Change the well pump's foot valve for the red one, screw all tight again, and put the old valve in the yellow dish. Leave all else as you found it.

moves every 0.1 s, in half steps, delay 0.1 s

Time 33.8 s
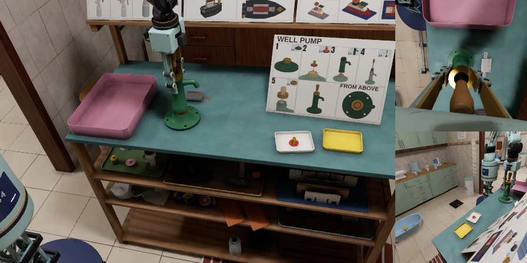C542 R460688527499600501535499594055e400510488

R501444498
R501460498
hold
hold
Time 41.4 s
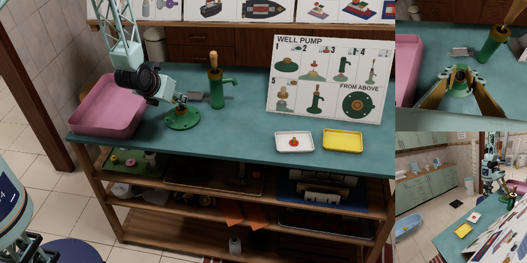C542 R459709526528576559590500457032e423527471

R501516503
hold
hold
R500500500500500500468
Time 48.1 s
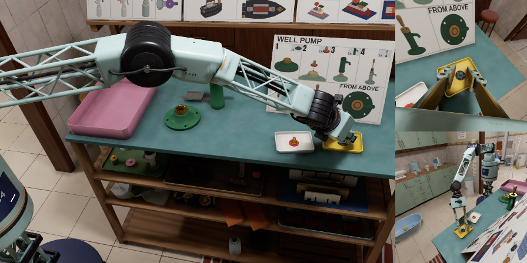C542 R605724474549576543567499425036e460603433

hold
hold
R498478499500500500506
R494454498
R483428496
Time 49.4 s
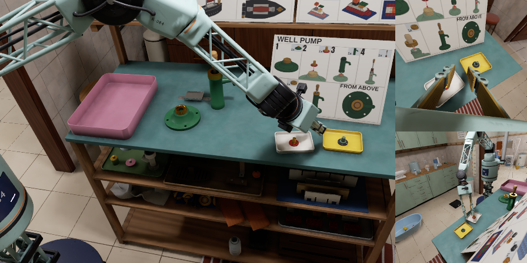C542 R574710474550575543567498426042e450561433

R442508505
R471506505
hold
hold
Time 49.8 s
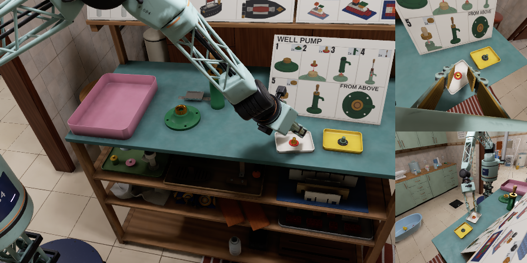C542 R561711474548576544568499427042e447554433

R499502502
hold
hold
R504520508500500500490
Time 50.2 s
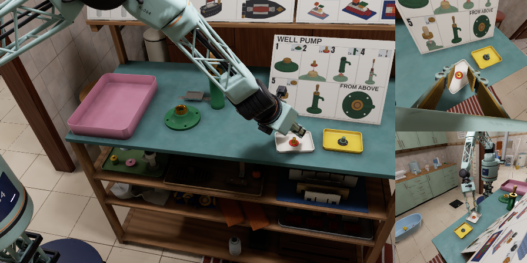C542 R561711474546577544569501427042e447555433

R507540514
R510552518
R508544513
R507534507
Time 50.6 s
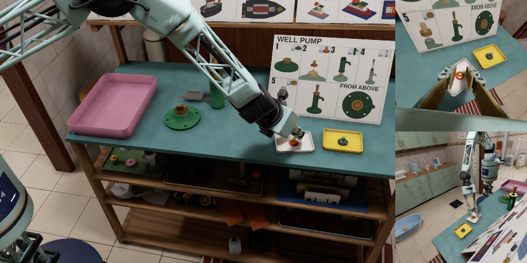C542 R562718477546577544569501427032e449560434

R505530503
R502518501
R500506500
hold
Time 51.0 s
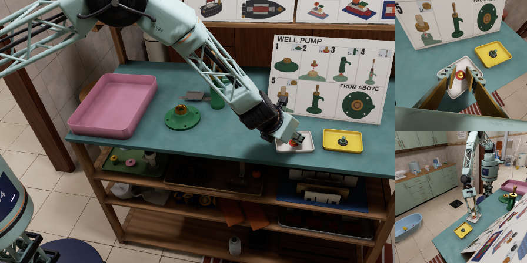C542 R563724478546577544569501427032e451566435

R500500500500500500468
hold
hold
hold
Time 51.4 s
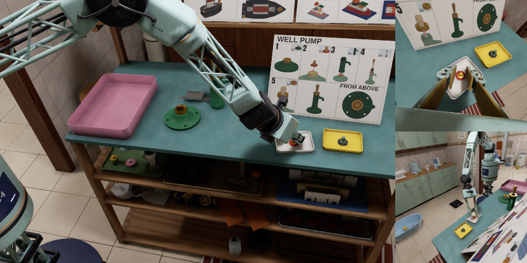C542 R563724478546577544569501427030e451566435

hold
hold
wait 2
R500476500
R500450500
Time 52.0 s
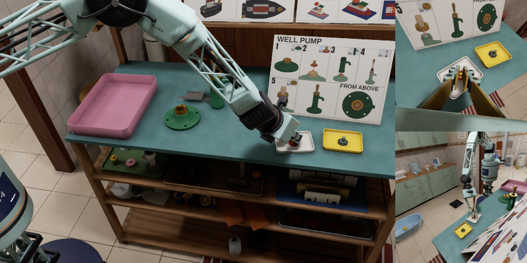C542 R563724478546577544569501427011e451566435

R494418501499498502500
R487408506499494502500
R461422520499492502500
R430448533499490502500
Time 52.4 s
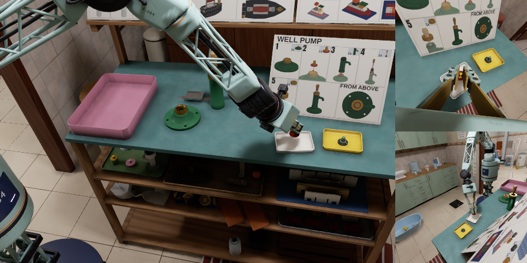C542 R562710478546577545569500428011e447555435

R400478549500490500500
R378494558501486503500
R367502563501484503500
R363504566499482504500
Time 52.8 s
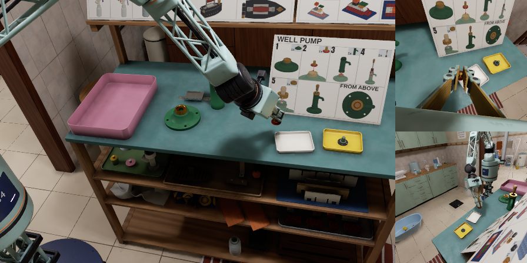C542 R544703487545576547573499432011e440541440

R362504567499482504500
R363502566501480506500
R363504566501480506500
R363504566501480506500
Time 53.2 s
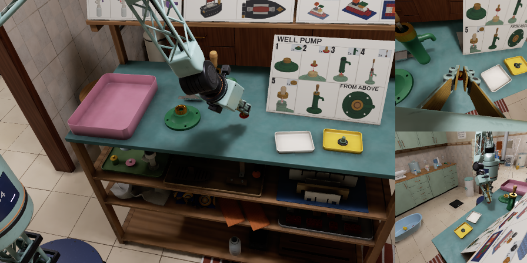C542 R517703499540577550580498440011e433532448

R362504567502482504500
R363502566502482504500
R364502564502484504500
R366504565501484506500
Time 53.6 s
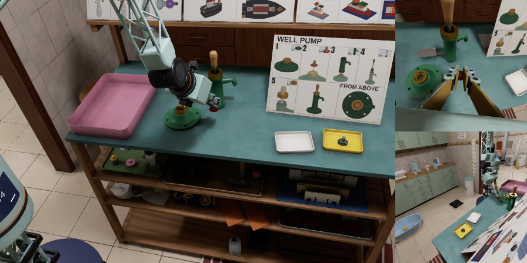C542 R490703512534577554586498449011e427525458

R378508558499488504500
R395514550501490503500
R429524535
R458530520
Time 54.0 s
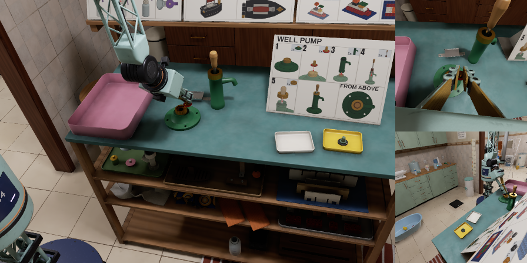C542 R465704524530577556589498455011e421523469

R482524510502496504500
hold
hold
hold
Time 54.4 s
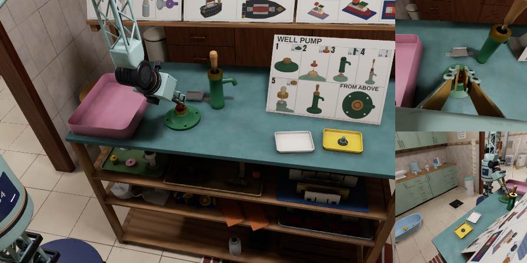C542 R460708526528577557590500457011e422526473

R502506501
R501512503
R501516503
R499514502
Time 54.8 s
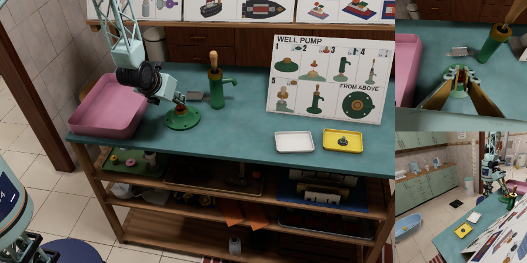C542 R460709527527577557590500457011e423527473

R498512499
R498510499
R500508500
hold
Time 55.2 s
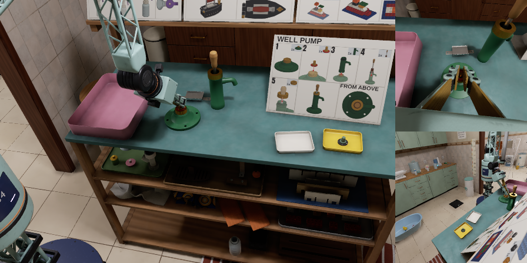C542 R460712527528577557590500457011e425530474

hold
R500500500500500500525
hold
hold
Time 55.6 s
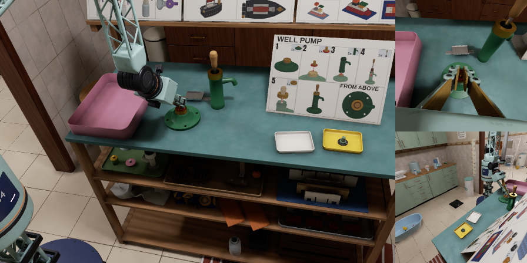C542 R460712527528577558590500457013e425530474

hold
hold
hold
R501490498498500499504
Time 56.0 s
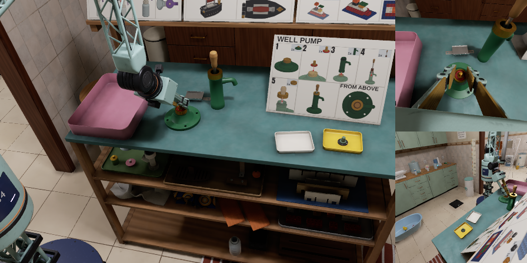C542 R460712527528577558590500457036e425530474

R499470497498498499500
R498458496499484497500
R498460499501464496500
R503472499500450493540
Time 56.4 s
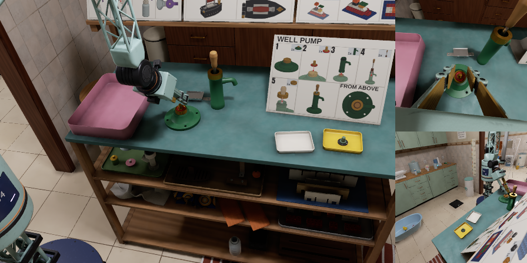C542 R459706526525577559593498463040e422525472

R503478502499444490540
R505480503499442490533
R510484507499442490500
R512490508496440488500
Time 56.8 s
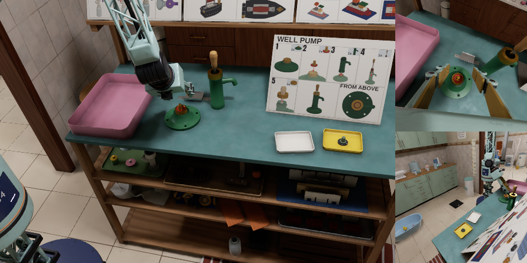C542 R460702527507577564599490501082e423523464

R512494510494438487500
R513496513493438486500
R516498513489434483500
R514502514487430480500
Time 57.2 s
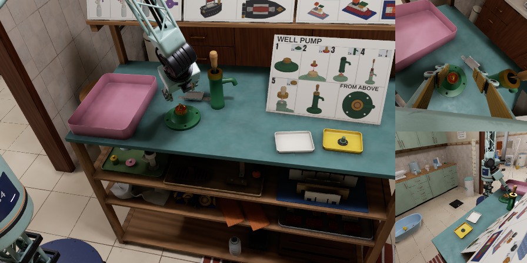C542 R463700529487580559588481544082e425526464

R516506515483428475500
R516506515482426473500
R517504518479426470500
R518506519476426467500
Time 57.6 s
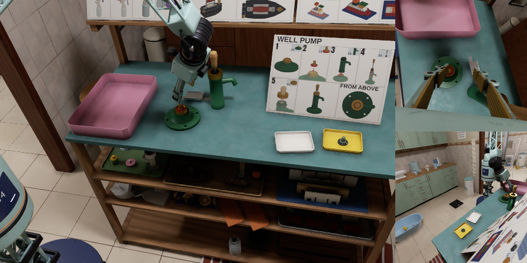C542 R466701532475588540550477583082e425529472

R518506519475428465500
R520504520475430462500
R520504520475434462500
R519504522474442464500
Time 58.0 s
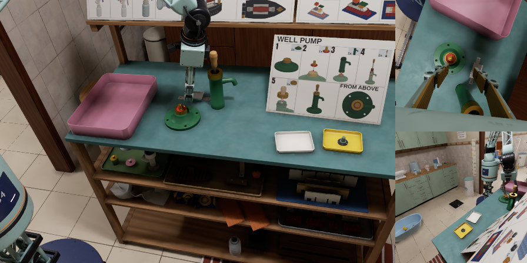C542 R471702535484598514497485599082e419529486

R519504522479456470500
R516504520485472478500
R509502511493486488500
hold
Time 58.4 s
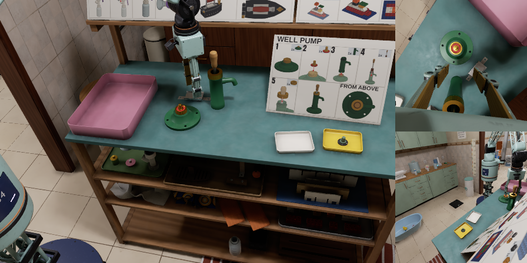C542 R475703539499600500468499595082e412528497

hold
hold
hold
hold
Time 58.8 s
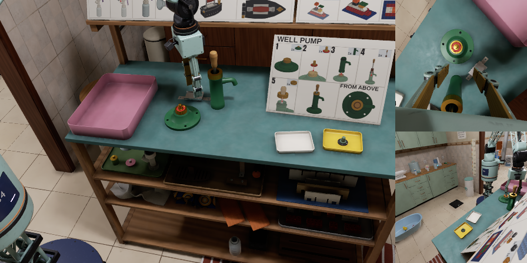C542 R475703540500600500467500595082e411528498

R518496502500504500494
R539494502500508500500
R558494507500508500500
R564498509500506500500
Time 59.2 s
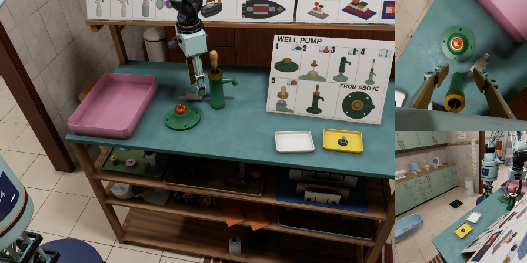C542 R480702540500600499471500596078e412529498

R565502514
R561504516
R552504515
R540504512
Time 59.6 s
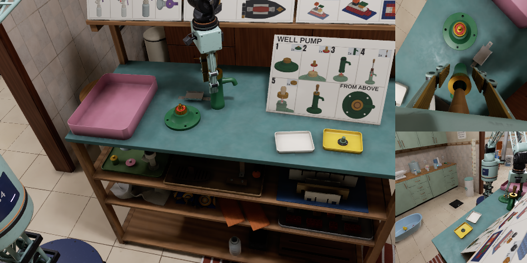C542 R493702543499600499473500596076e418537498

R523502505
hold
hold
R500500500501502498460
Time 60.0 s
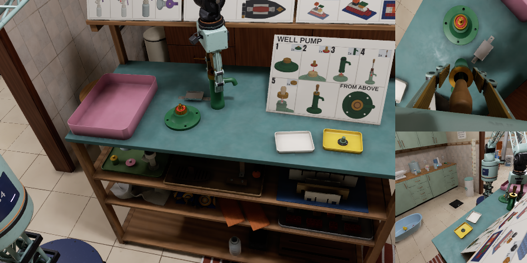C542 R497702544499600499473500596076e420541498

R500502500501502498460
R500500500500500500460
R500500500500500500460
R500498500500500500490
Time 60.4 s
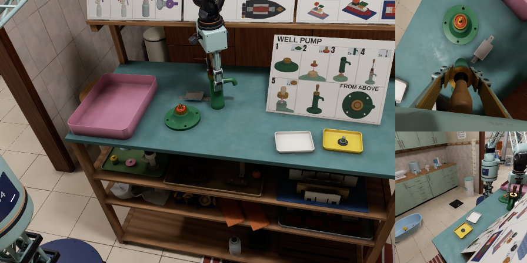C542 R497703544500600500473500596055e420541498

R500498500500500500490
R500498500500500500490
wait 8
R500482500
R498466499
R496444499500504500500
R491430496501506498500
